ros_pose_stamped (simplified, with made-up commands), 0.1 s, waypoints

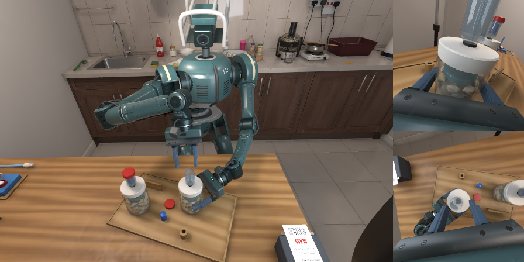R 480 -280 234, 32 -8 -94, -32 -95 -3, 49. L 491 -281 63, 10 -97 -20, -99 -11 0, 89. Base. Camera 933 -417 705, -75 30 -59, 39 92 -3
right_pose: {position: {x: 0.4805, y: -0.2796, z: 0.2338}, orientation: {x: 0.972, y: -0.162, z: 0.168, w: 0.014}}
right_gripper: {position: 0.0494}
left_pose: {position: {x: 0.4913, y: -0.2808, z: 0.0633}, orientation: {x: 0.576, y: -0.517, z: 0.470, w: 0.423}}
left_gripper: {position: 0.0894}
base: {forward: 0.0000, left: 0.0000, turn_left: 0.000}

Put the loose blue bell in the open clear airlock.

right_pose: {position: {x: 0.4874, y: -0.3150, z: 0.2338}, orientation: {x: 0.955, y: -0.252, z: 0.156, w: 0.017}}
left_pose: {position: {x: 0.4931, y: -0.2814, z: 0.0632}, orientation: {x: 0.582, y: -0.515, z: 0.469, w: 0.420}}
left_gripper: {position: 0.0840}
base: {forward: -0.0005, left: 0.0003, turn_left: 0.000}
